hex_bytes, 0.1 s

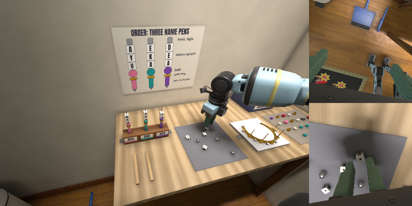R 253 414 410, 0 100 0, 82 1 57, 21. L -471 219 127, 0 100 0, 95 0 31, 110. Base. Head -18 36. Camera 464, 0 59 81, 100 0 0

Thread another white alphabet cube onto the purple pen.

80080182E7F47F87F1CE6800800800800800800000800800800800800
